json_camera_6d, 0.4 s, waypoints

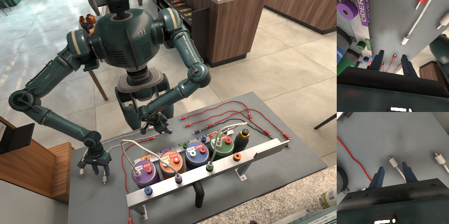R -334 308 846, 3 89 46, -98 -6 18, 49. L -1 91 941, 53 40 75, -35 -70 62, 48. Base. Camera 868, -10 -64 -76
{"right": {"position": [-0.334, 0.308, 0.846], "rotation": [-0.186, 0.455, -0.871, -0.982, -0.060, 0.179], "gripper": 0.049}, "left": {"position": [-0.001, 0.091, 0.941], "rotation": [-0.773, 0.591, 0.229, -0.349, -0.699, 0.625], "gripper": 0.048}, "base": [0.000, 0.000, 0.000]}

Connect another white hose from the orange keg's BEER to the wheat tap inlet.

{"right": {"position": [-0.336, 0.324, 0.845], "rotation": [0.188, 0.418, -0.889, -0.962, 0.261, -0.080], "gripper": 0.049}, "left": {"position": [-0.011, 0.094, 0.997], "rotation": [-0.703, 0.582, 0.408, -0.241, -0.735, 0.634], "gripper": 0.048}, "base": [0.000, 0.000, 0.000]}
